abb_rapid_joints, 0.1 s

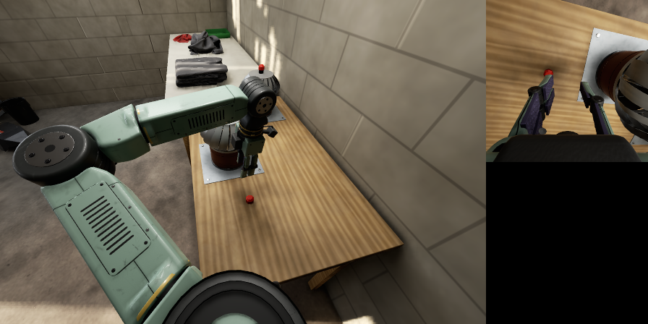R joints -50 105 80 118 79 95 4, 654 -55 909, 9 11 -99, 95 29 11, 47. Torso joints 618. Base. Head -6 45. Camera 237 -8 1350, 70 -7 -71, -10 -99 0
MoveAbsJ [-50.2,104.7,80.4,118.1,79.4,95.2,3.6], vmax, fine, tool0;
g_MoveTo 47.0;
Set_torso [618.3];
Set_base [0.0,0.0,0.0];
Set_head [-6.0,45.3];

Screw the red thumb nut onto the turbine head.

MoveAbsJ [-50.4,103.3,82.5,119.8,79.0,93.2,-12.5], vmax, fine, tool0;
Set_base [-0.2,-0.2,0.0];
